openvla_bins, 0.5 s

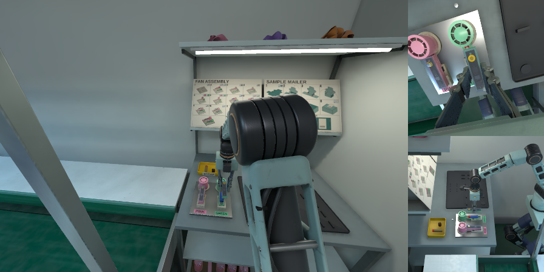R 100 247 661, 0 91 41, 99 4 -10, 23. Camera 604, 0 -91 -42

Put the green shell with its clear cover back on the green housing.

122 133 132 128 128 128 22
